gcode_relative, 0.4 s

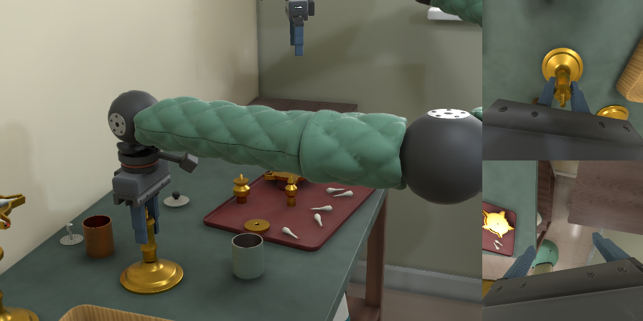R 665 -496 1079, 0 0 -100, 0 -100 0, 110. L 995 178 913, 0 0 -100, 41 91 0, 29. Camera 839 1219 1457, -1 -93 -37, -100 3 -4

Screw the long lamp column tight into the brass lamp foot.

T2 G91 G1 X-0.9 Y0.2 Z-0.2 A0.0 B0.0 C12.2 S43.5
